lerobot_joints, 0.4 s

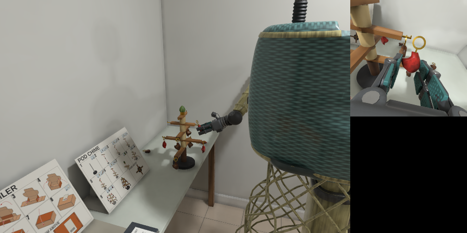R joints 83 81 40 133 -37 56 121, 539 -383 194, 90 5 -43, 3 -100 -5, 38. Torso joints 813. Base. Camera 49 1016 803, 41 -85 -33, -91 -42 -4
{"j1.pos": 83.5, "j2.pos": 80.7, "j3.pos": 40.5, "j4.pos": 133.1, "j5.pos": -37.1, "j6.pos": 56.0, "j7.pos": 121.0, "grip.pos": 34, "t1.pos": 813.0, "forward.pos": 0.0, "left.pos": 0.0, "turn_left.pos": 0.0}

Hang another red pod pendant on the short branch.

{"j1.pos": 70.7, "j2.pos": 68.8, "j3.pos": 39.3, "j4.pos": 134.4, "j5.pos": -63.5, "j6.pos": 81.1, "j7.pos": 126.6, "grip.pos": 32, "t1.pos": 813.0, "forward.pos": -0.1, "left.pos": 0.0, "turn_left.pos": 0.0}
